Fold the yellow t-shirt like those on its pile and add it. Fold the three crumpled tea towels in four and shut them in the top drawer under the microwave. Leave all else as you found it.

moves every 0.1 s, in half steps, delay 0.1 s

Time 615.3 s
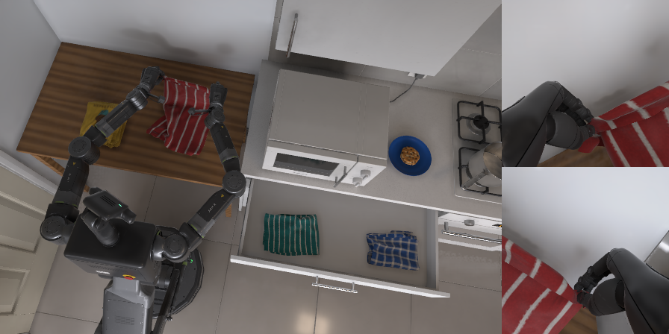C571 R469875472495580560512441580000t512539624i524549625m505555626r490543556l478542551e494851348 L406875489522581555487558420000t514462624i521447626m503448626r487453622l472451609e341854381

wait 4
R498496496
R498494496 L496494495
R498488493494500501500e497478500 L493488490494502501500
R495480489489498502500 L492480484489502502500e493476502
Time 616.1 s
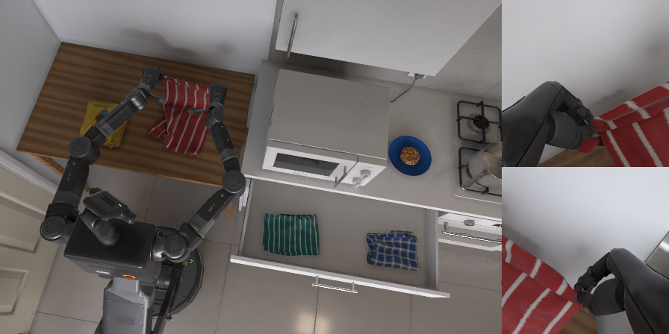C571 R469875471495581559511442581000t512539624i524549625m505555626r490543556l478542551e494850348 L406875488522581555487558420000t514462624i521447626m503448626r487453622l472451609e341854381

R493472485484498501500 L489476477485502504500
R493474480483498500500 L490474473482502504500
R491474479480498500500 L488476472479502505500
R492478477477498501500 L490478470478502506500
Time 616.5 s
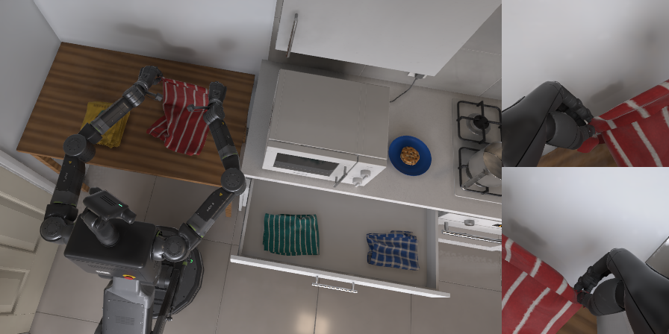C571 R468871468494587549511451587000t512539624i524549625m505555626r490543556l478542551e494843348 L404871484521587545484549414000t514462624i521448626m503448626r487453622l472451609e338849381

R490484476476498502500 L489486467478502506500
R488492472476496502500 L488490466476502505500
R488492469477496501500 L489494465476504505500
R488494469477496501500 L489494465476504505500
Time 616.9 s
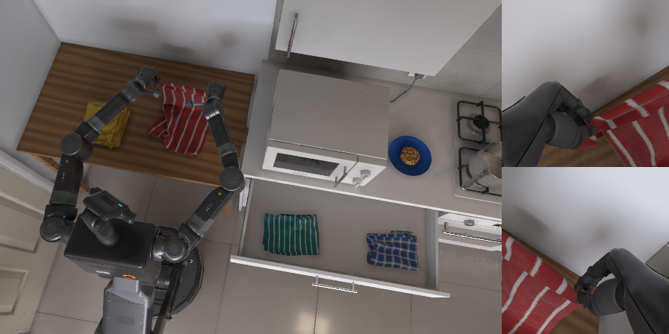C571 R466869463492594534510467594000t512539624i524549625m505555626r490543556l478542551e493838348 L402869477518594530482534408000t514462624i521447626m503448626r487453622l472451609e337844381

R489494467477498501500 L490496466476504505500
R491496469477498501500e489482505 L489496467478502506500
R492496470479498502500 L491498469481502506500
R491496471482498501500 L491498471482502504500
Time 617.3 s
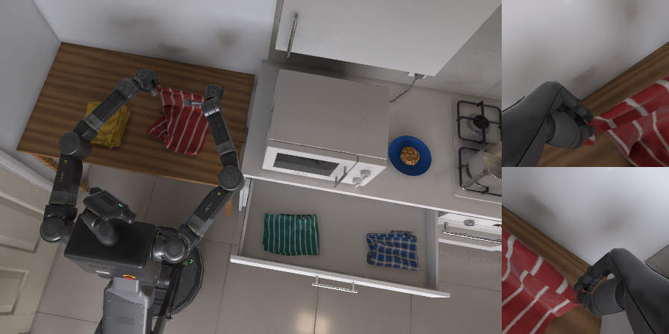C571 R464869456491598518508482598000t512538624i524549625m505555626r490543556l478542551e492835348 L401869470514598515478518404000t514462624i521447626m503448626r487453622l472451609e337842381

R492496474483498500500 L492496477483502503500
R494496478486498499500 L494496481488502503500
R497496488
R498498493 L495498494497500500500
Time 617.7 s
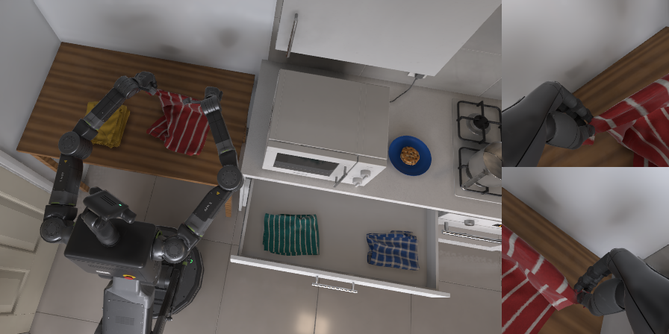C571 R463869451490599508507493599000t512538624i524549625m505555625r490543556l478542551e491833348 L400869466512599505477507403000t514462624i521447626m503448626r487453622l472451609e338840381

hold
L497496498
hold
hold
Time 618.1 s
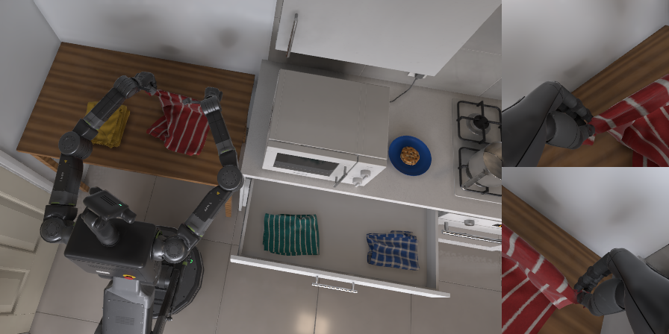C571 R463869451490599508507493600000t512538624i524549625m505555625r490543556l478542551e491833348 L400869466512599504477507403000t514461624i521447626m503448626r487453622l472451609e338840381

hold
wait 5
R500480497504500501500 L498484493506500499500
R501464496508500499500 L495466489508498499500
R500450493513502499500 L496452485512498497500e474480498
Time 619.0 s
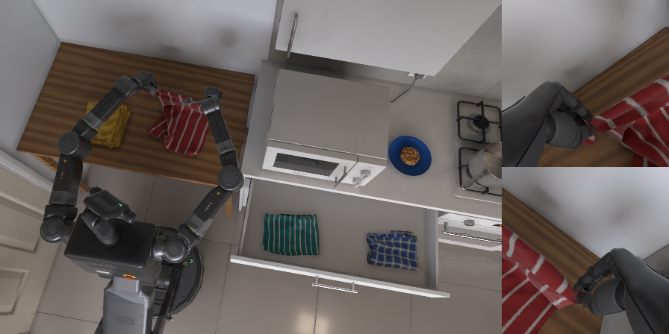C571 R463867451490599509507491599000t512538624i524549625m505555626r490543556l478542551e492833348 L400867466512599506477509403000t514461624i521447626m503448626r487453622l472451609e337840381

R500448490513502499500 L499448482512500497500
R500446490514502498500 L497444480515500496500
R501442488516502499500 L497442480515498496500
R501438486517502500500 L497438478516498495500
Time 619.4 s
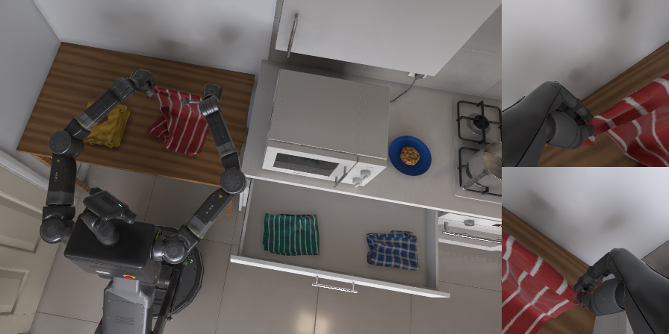C571 R464857450491598519509482598000t512538624i524549625m505555626r490543556l478542551e494829345 L400857463514598516478519404000t514461624i521447626m503448626r487453622l472451609e331836380

R499434484518500499500e514478478 L496436472516498495500
R497434483518502499500e512476477 L495432469518498496500
R495430479518502499500 L494430468518498496500
R496436475517502497500 L492436467517498497500
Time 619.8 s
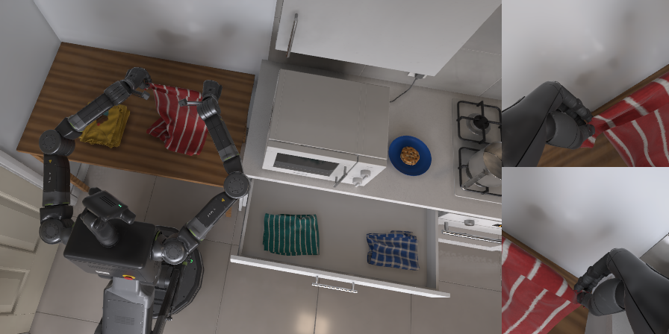C571 R464843448492594532510469595000t512538624i524549625m505555626r490543556l478542551e498825340 L399843458517594528481531407000t514461624i521447626m503448626r487453622l472451609e324831379

R494428474518502499500 L493428465518498496500
R493428462517502500500 L492428457516498495500e472472487
R491428454516500499500 L490430453515500496500e475468487
R491430449517500497500 L489430450515500496500
